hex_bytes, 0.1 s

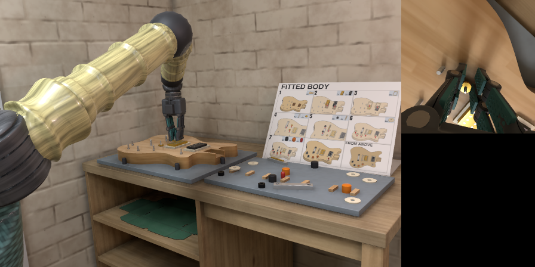R -115 295 1467, -1 100 0, 93 1 -36, 18. Camera 1257, -1 20 98, 100 6 0

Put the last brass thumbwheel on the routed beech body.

7F98228017FC809A64FFF
